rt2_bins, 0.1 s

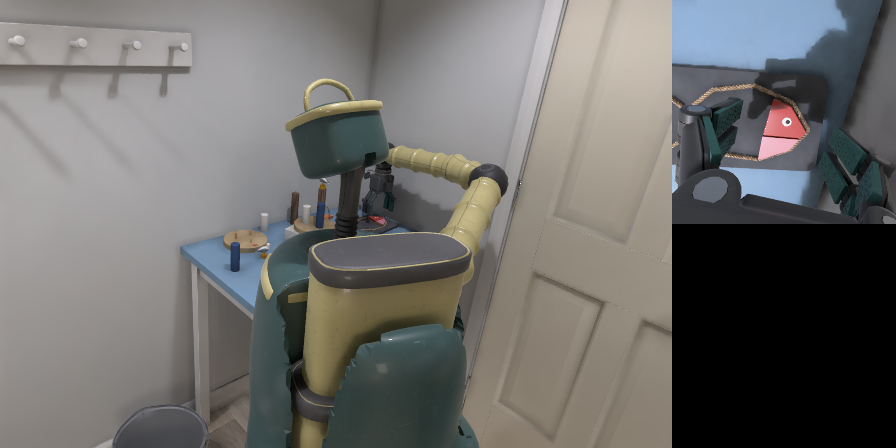R 852 -511 56, 0 0 -100, 23 -97 0, 96. Base. Camera -700 355 736, 84 -37 -39, -37 -92 9

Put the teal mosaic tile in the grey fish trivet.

0 114 138 132 128 128 128 37 128 128 128
